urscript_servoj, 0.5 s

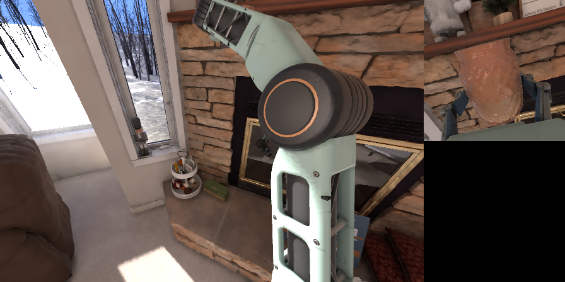R joints 0 20 29 54 -78 54 -119, 727 25 1110, 90 -42 -9, -42 -91 2, 112. Torso joints 203. Base. Head 0 31. Camera 11 135 1047, 86 0 -52, 0 -100 0
servoj([-0.0009, 0.3411, 0.5008, 0.9354, -1.3643, 0.9419, -2.0741])
rq_move(47)
set_torso([0.203])
set_base([0.000, 0.000, 0.0000])
set_head([0.0008, 0.5402])

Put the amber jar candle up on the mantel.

servoj([0.0012, 0.3302, 0.4944, 0.9598, -1.3669, 0.9341, -2.0563])
rq_move(65)
set_torso([0.256])
set_base([0.000, 0.000, -0.0001])
